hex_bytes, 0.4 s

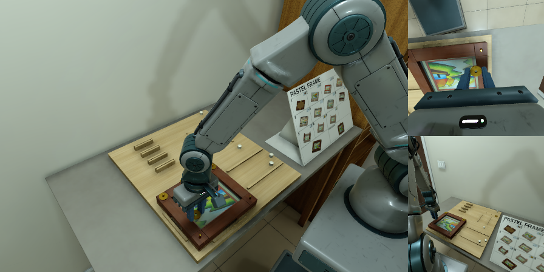R 3 622 429, 1 100 0, -76 0 -65, 27. Base. Camera 731, 3 63 77, 100 -4 0

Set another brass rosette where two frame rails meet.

9318CF8C3800800800FE8800800800
